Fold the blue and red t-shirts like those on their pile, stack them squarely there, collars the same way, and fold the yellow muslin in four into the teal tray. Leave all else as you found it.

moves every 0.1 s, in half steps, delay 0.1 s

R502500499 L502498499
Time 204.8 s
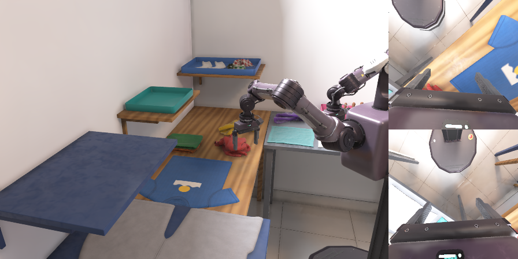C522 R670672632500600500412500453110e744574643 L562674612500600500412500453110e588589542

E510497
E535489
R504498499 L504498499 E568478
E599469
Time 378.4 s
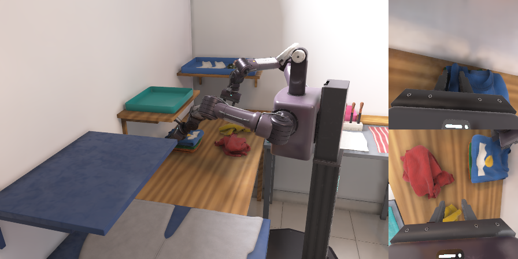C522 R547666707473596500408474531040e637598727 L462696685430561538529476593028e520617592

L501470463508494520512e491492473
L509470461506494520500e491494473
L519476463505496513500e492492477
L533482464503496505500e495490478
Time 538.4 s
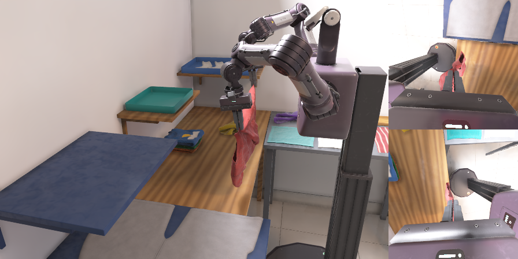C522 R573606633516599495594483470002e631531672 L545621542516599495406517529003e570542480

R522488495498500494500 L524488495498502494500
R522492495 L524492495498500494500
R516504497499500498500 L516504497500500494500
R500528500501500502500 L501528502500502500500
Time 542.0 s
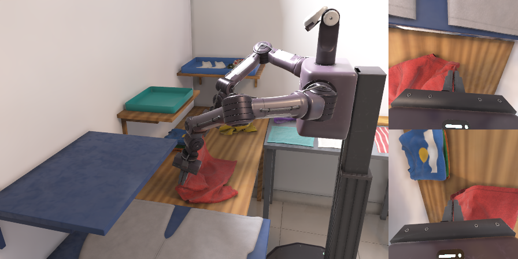C522 R512677652458590513586544473002e593576682 L484692562471595510409470529003e538588500

R462536514503500510500e483548493 L462536512502500506500
R466538513503500510500e481538487 L462536514502502506500
R468538510502500508500 L464534513502500508500
R476538510502500506500 L468530510
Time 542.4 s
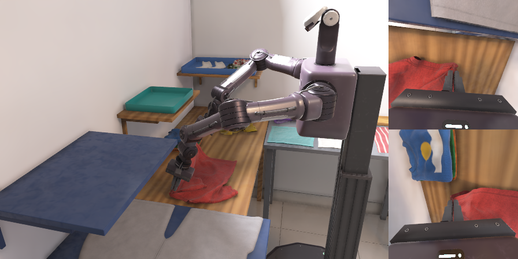C522 R503685655452587515583550474002e589585680 L475701565467594511411466529003e536594507

R483534507 L473526508
R489526505 L479518507
R493516504 L487510504
R499508503e496518501 L496504501501500502500
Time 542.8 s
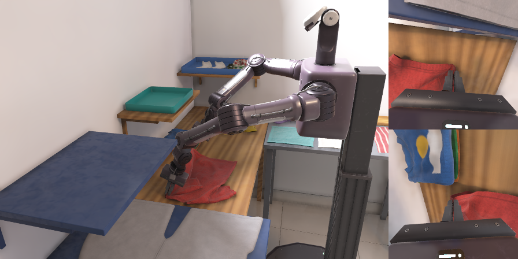C522 R498693657451585516582552474002e586590677 L469707567465593511411464528003e535600513

R502500499501500502500e500514500 L502500499
Re496504499
L502498499
hold
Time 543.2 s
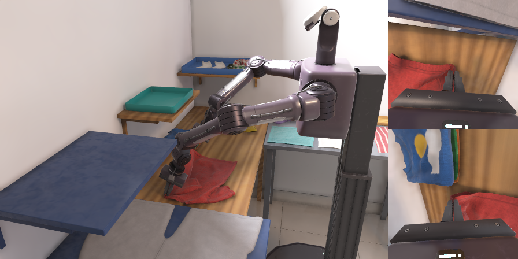C522 R497694657450585516581553474002e587592678 L468708568465593512412463528003e536600514

hold
hold
R508500500
R512502498
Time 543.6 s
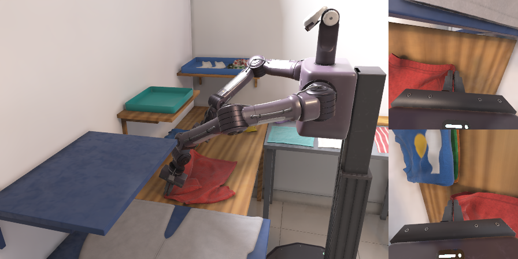C522 R497694657450585516581552474002e587592678 L468708568465593512411463528003e536600514

R518506498499500498500
R522508497
R524512497499500498500
R526514496499500496500
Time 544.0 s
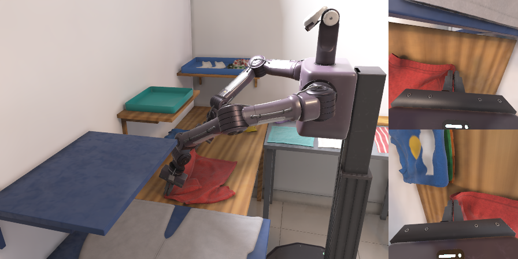C522 R501696656451586515582551474002e588592679 L468708568465593512411463528003e536600514

R524516497499500496500
R522518495499500496500
R522522495499500496500
R520524496499500496500
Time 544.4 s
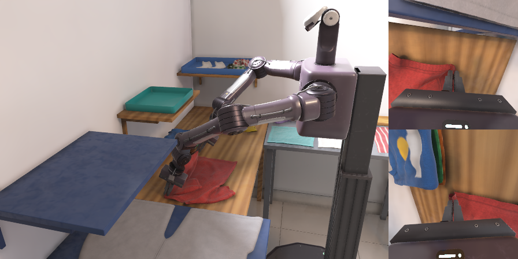C522 R506700656454587514583549474002e589594680 L468708568465593512411463528003e536600514

R518522497499500496500
R513520496
R510516497499500498500
R506510498
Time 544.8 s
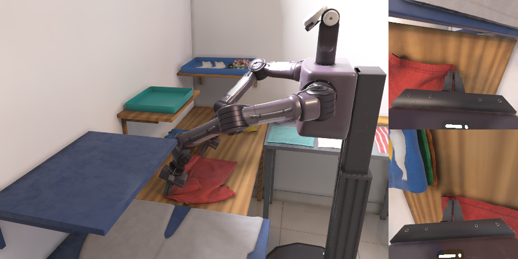C522 R509705655456589514585546473002e589596680 L468708568465593512411463528003e536600514

R504504499
hold
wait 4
R500496500
hold
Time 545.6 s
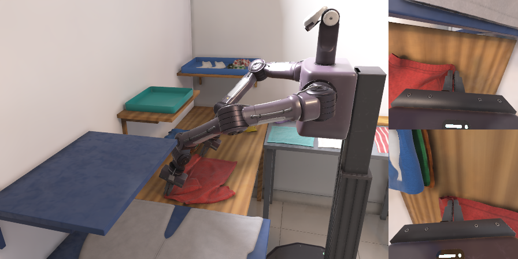C522 R509707655456589514585546473002e589597680 L468708568465593512411463528003e536600514

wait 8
R502498499500500500520 L502498499500500500519
hold
hold
hold
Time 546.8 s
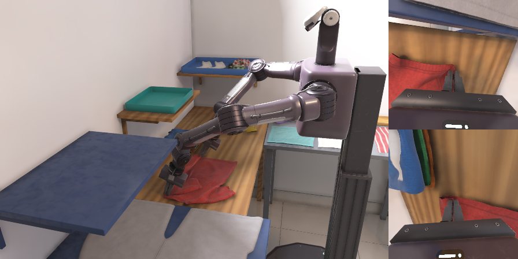C522 R509706655456589514585546473002e589597679 L468708568465593512411463528003e535600514

hold
hold
hold
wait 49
R513498496499500498500 L504496492
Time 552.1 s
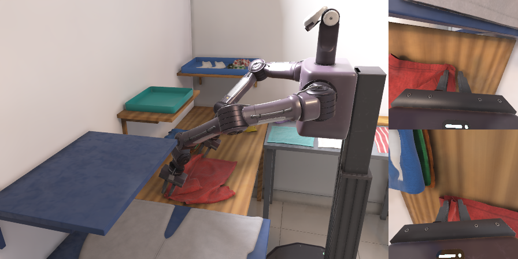C522 R509706655456589514585546473022e589597679 L468708568465593512411463528022e535600514

R527498492499500496508e500496500 L502488487500500500508
R536498489499500496500e504492505 L505476482499500503500
R544494486498500492500 L511466480
R544474486496500487500 L522454483499500496500
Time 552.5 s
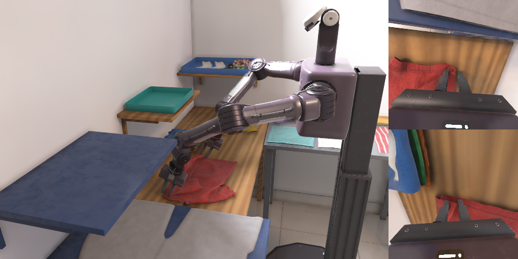C522 R513706653458590513586544473022e590596681 L468705565464593511412463528022e536598511

R538454486495500485515 L534446487497500490510e501462483
R536452487495500485500 L542448487496500489500e503460482
R536460489495502485500 L550460486496500489500
R536468487496502487500 L556470491497500490500
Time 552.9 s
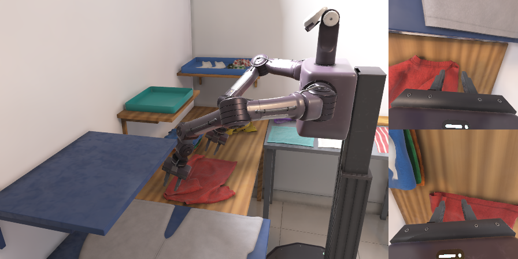C522 R522699650468594510590534472040e592591683 L474695562469595510410468529040e536590505

R538478486496500489500 L561478494497500490500
R535480485497500490500 L566478498497500490500
R537484484497500490500 L571480501497500490500
R537488484497500490500 L573482505497500490500e503488495
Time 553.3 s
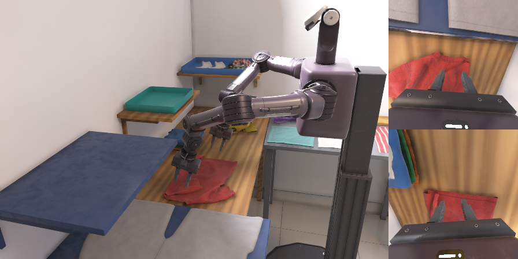C522 R530693647476597507592525470040e594587685 L487690561476597508408475530040e538586499

R535488485497500490500e499490498 L575486506496500489500e501488502
R535490485497500490500 L575490504495500489500e501492502
R533494485497500490500 L573494505497500490500e499496504
R533500485497500490500 L571498505498500492500
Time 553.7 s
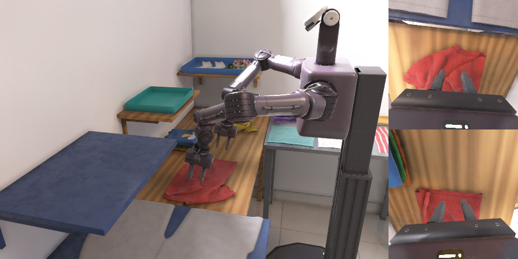C522 R537691644483598505594518470040e595585685 L503687562483598505406483530040e539583497

R531500486498500492500 L568502504498500492500
R531506486498502492500 L566508504498500492500
R529508487498502492500 L566514504498500492500
R529512487498502492500 L564520505498500492500
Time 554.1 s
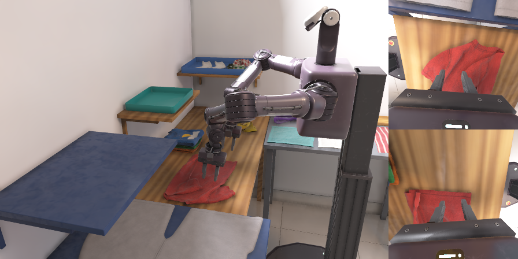C522 R544691641490599503594511469040e595586686 L518687563489599503405488530040e539584496

R527514487498502492500 L564524505498500492500
R527518487498502492500 L564526505498500492500
R527522487498502494500 L564530505498500492500e493518519
R526522490498502494500e492512494 L556532504498500492500e494518521
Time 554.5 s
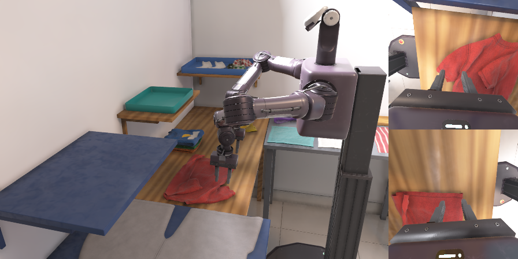C522 R550695638495600502594505467040e595588685 L532692564495600501405494530040e538587498

R520520492498500494500 L549530503498500494500e493520519
R515516493499500496500 L537524503499500496500e493516517
R511512495 L528518502
R505504496499500498500 L515508500499500498500
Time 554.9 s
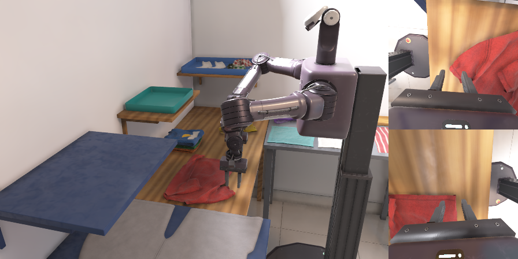C522 R554699636499600500594501467040e593590685 L542699565499600500405499531040e537591502

R504500499 L506500500
hold
hold
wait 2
R501502497 L500502500
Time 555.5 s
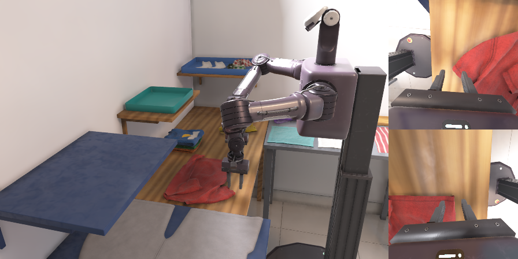C522 R555700636500600500594500467040e593591684 L544700565500600500405500531040e537592503

R501506497 L500506500
R501512497 L502512499
R501516496 L502516499
R501520496498502501500 L500520500
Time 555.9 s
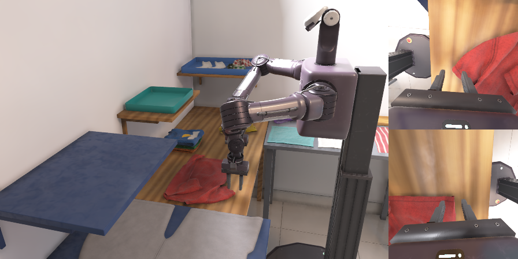C522 R554702636500600500594500467040e593592684 L544702565500600499405500531040e537593503

R501520496 L500522500
R499520498501500502500 L500520500
R501518496 L500518500
R501512496 L502514499502498499500
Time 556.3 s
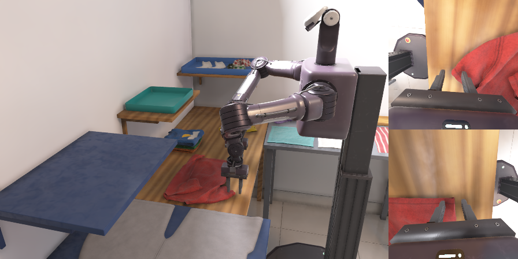C522 R554707635500600500594500466040e592595683 L543707565500600500405500531040e537596504

R501508497 L502508499
hold
L502500499
hold
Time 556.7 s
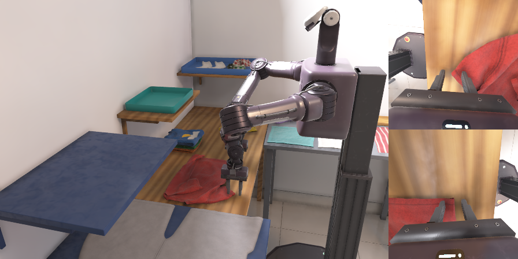C522 R554709634500600500594500466040e591596682 L543709565500600500405500530040e537597504

hold
L502500499
R502500499 L502502499
R502502499 L502504499
L502504499
R502500499 L503502501
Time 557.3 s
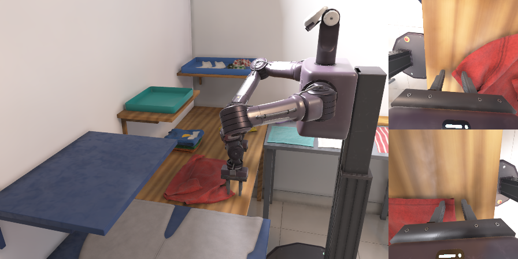C522 R554709634500600500594500466040e591596682 L543709565500600500405500530040e537598505

R502500499 L503502501
L502504499
R502500499
R498502501500500500486 L500502500500500500486
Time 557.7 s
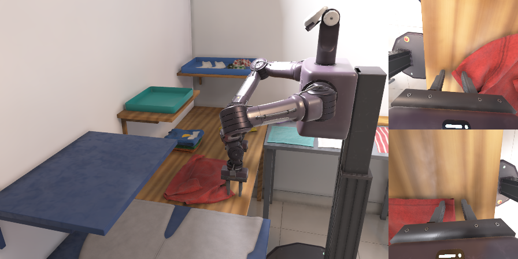C522 R554709634500600500594500466040e591596682 L543710566500600500405500530040e537598505

R492500502 L494502502
R492498502 L492502502
hold
R498498501500500500484 L498502501500500500488
